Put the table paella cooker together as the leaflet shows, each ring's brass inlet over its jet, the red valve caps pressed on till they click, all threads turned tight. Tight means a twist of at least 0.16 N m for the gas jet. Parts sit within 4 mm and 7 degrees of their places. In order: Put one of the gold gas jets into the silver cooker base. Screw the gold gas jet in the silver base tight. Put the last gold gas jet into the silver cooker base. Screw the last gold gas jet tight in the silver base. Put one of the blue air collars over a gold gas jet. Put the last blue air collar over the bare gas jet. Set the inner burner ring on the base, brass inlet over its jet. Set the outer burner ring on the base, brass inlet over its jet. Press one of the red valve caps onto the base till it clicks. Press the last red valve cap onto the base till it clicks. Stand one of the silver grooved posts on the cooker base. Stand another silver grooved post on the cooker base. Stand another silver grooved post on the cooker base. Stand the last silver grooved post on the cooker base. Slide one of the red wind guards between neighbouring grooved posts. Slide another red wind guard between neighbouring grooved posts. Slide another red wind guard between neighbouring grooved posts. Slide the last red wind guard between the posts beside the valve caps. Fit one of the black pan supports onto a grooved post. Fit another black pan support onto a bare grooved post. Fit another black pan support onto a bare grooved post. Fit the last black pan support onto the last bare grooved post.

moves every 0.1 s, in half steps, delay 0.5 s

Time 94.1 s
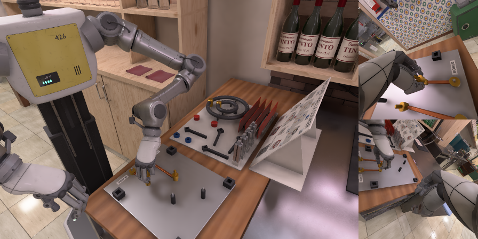C535 R429615327500600500600500505038t514524634i525578635m506578635r489578631e317573313 L463655383500600501516499599017t516467634i526435635m507434635r489453560e507597488

Lt500489497
Lt500488497
Lt500488497
Lt500489497
Lt500489497m499508497
Lt500488497
Lt500488497i499504499
L501498504t500488497m500507497
Lt500488497
Lt500489497i499505499
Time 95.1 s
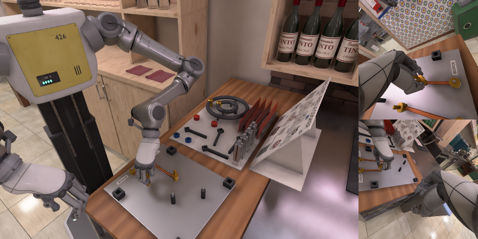C535 R429615327500600500600500505038t514524634i525578635m506578635r489578631e316573313 L463656383500600500516500599017t516468634i526435635m507434635r489453560e505600487

Lt500489497
Lt500489497
L498500501t500489497
L498502501499500498500t500489497
L498504501498500493500t500489497
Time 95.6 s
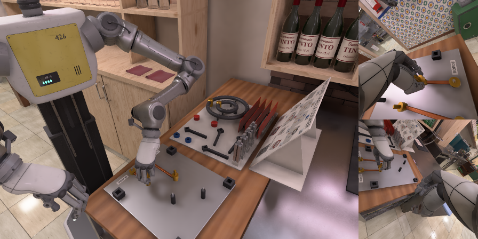C535 R429615327500600500600500505038t514524634i525578635m506578635r489578631e316573313 L463656383500600500516500599017t516467634i526434635m506435635r489453560e506600488

L498508501496500493500t500489497
L498510501497500495500t500489497
L499510502t500489497
L499508502t500489497
L499506502t500489497
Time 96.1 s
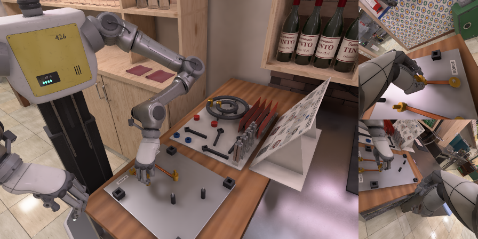C535 R429615327500600500600500505038t514524634i525578635m506578635r489578631e316573313 L463656383501600500516500599017t516467634i526434635m507435635r489453560e505600488

Lt500489497
Lt500489497
Lt500489497
L498500501502512501500t500489497
L498502501505552505500t500489497
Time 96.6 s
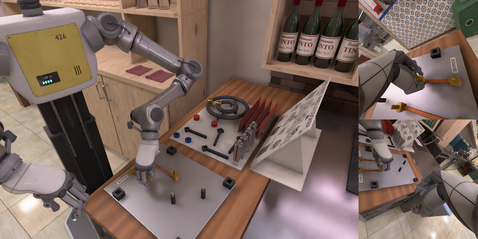C535 R429615327500600500600500505038t514524634i525578635m506578635r489578631e316573313 L463659383504600498516501599017t516467634i526434635m507435635r489453560e504603488

L498502501506586508500t500489497
L499500502504596507500t500489497
L501498502503592505500t500489497
L501498502502590501500t500488497e514396394
L502498501502592501500t500488497
L499498502502594501500t499489497i498505498
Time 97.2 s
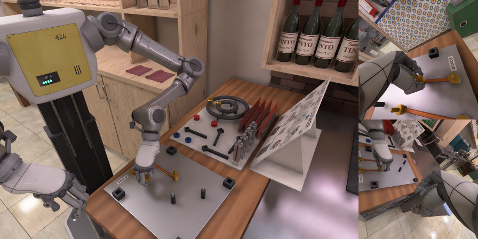C535 R429615327500600500600500505038t514524634i525578635m506578635r489578631e317573313 L463659383503600499530500595016t516468634i526435635m506435635r489454560e507597486

L498498501501604502500t499490498i498506498
L498498501501612502500t499490497
L498498501502616501500t499490497e455512394
L498498501502618499500t499490497
L498498501501620498500t499490497e446498397
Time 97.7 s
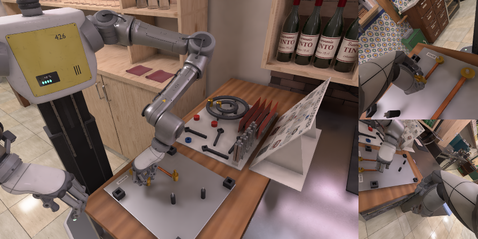C535 R429615327500600500600500505038t514524634i525578635m506578635r489578631e316573313 L463659383501600500590499543016t516467634i526434635m506435635r489454560e515569464

L498498501501620498500t499489497
L498498501501618498500t499489497e448492419
L499500502501618498500t499489497
L500498500501620498500t499489497e460484443
L498498501501614498500t499489497
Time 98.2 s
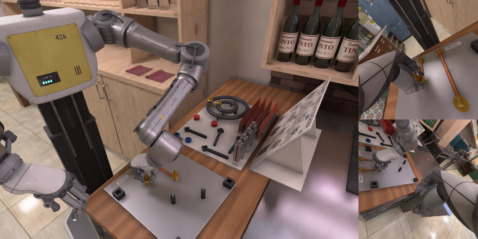C535 R429615327500600500600500505038t514524634i525578635m506578635r489578631e316573313 L463659383499600499587500450016t516467634i525434635m506435635r489454560e507571442

L498498501501578498500t498490497
L498498501499534498500t498490497
Lt498490498
Lt498490498
Lt498492498i499505498m500505498
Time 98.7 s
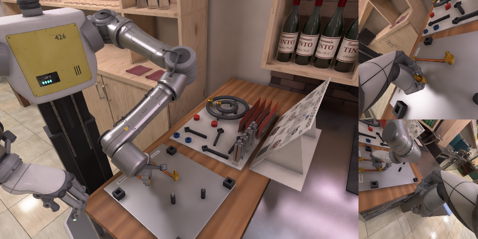C535 R429615327500600500600500505038t514524634i525578635m506578635r489578631e316573313 L463659383498600500501500400016t516467634i525434635m506435635r489454560e496569424

Lt499497499i500502499m500502499
Lt500500499i500499500m500500499
Lt500501500m500499500
Lt500501500
Lt500502500i499500500m500499500
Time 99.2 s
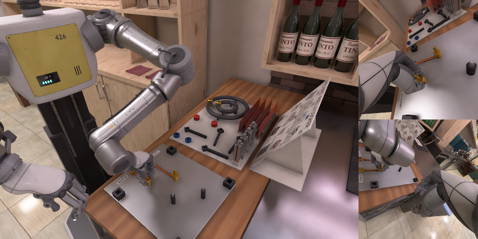C535 R429615327500600500600500505038t514524634i525578635m506578635r489578631e316573313 L463659383500600500467500405017t516467634i526434635m506435635r489454560e494567421

Lt500503500i499498500m500498500
Lt499503500i500496500m500496500
L501500502
Lt500501500
L501498502500496500500m500498500r500502505
L499498502500458500500r500501506
L499498502500416500500r500501506
